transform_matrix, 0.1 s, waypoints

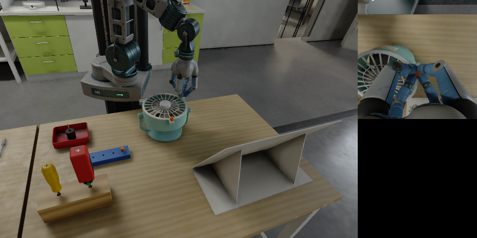R 233 390 160, 0 0 -100, 34 94 0, 7, tips 0 -12 156, 13 0 156, 0 14 156, -14 0 156. Base. Camera 1036 395 654, -78 -1 -62, -7 99 8
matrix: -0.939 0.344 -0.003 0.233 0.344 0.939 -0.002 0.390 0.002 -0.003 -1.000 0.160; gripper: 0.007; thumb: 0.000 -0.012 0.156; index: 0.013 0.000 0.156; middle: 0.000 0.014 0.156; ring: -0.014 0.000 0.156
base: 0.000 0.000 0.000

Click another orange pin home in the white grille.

matrix: -0.936 0.351 0.002 0.233 0.351 0.936 -0.004 0.390 -0.003 -0.003 -1.000 0.149; gripper: 0.000; thumb: 0.000 0.002 0.148; index: -0.010 0.000 0.142; middle: 0.000 -0.010 0.142; ring: 0.009 0.000 0.142
